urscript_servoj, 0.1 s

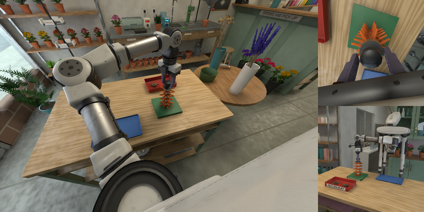R joints -21 112 84 95 68 94 -10, 683 -250 198, 0 1 -100, -91 -42 0, 52. Torso joints 630. Base. Camera 243 -28 559, 62 -24 -75, -36 -93 0
servoj([-0.3705, 1.9490, 1.4685, 1.6587, 1.1827, 1.6399, -0.1782])
rq_move(134)
set_torso([0.630])
set_base([0.000, 0.000, 0.0000])

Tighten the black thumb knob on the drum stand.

servoj([-0.3744, 1.9480, 1.4675, 1.6655, 1.1879, 1.6336, -0.6692])
